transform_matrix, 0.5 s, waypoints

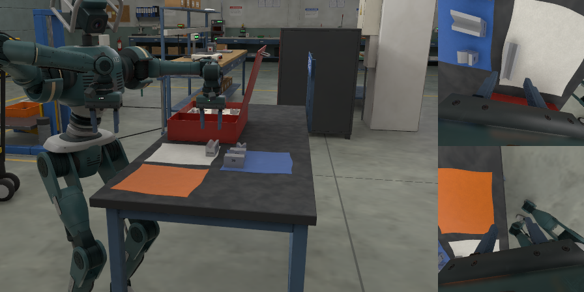R 344 -162 161, 0 0 -100, -76 -65 0, 59. L 430 267 107, 0 0 -100, -86 -51 0, 56. Base. Camera 1499 -964 503, -62 74 -28, 77 64 1
right matrix: 0.646 -0.763 -0.003 0.344 -0.763 -0.646 0.000 -0.162 -0.002 0.003 -1.000 0.161; gripper: 0.059
left matrix: 0.506 -0.862 0.001 0.430 -0.862 -0.506 -0.005 0.267 0.004 0.002 -1.000 0.107; gripper: 0.056
base: 0.000 0.000 0.000

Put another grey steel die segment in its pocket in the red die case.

right matrix: 0.646 -0.763 -0.004 0.344 -0.763 -0.646 0.000 -0.162 -0.002 0.003 -1.000 0.161
left matrix: 0.505 -0.863 0.003 0.443 -0.863 -0.505 -0.005 0.259 0.006 0.000 -1.000 0.095; gripper: 0.059
